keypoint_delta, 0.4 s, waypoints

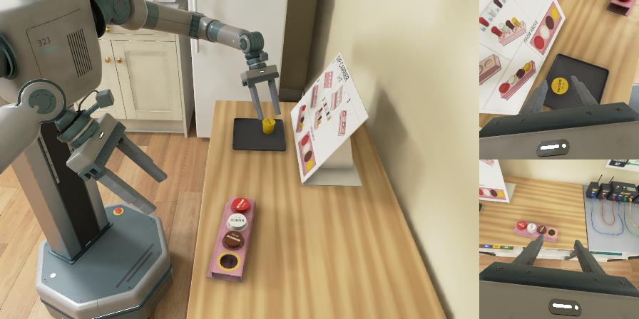R -161 539 544, 64 77 -6, -9 0 -100, 80. L 122 754 1166, 27 83 -49, -88 0 -48, 62. Base. Camera 834, 1 64 77, 100 -2 0

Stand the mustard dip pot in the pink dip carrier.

R500500500500500500501500500 L502530500505499502495498495 B500500500
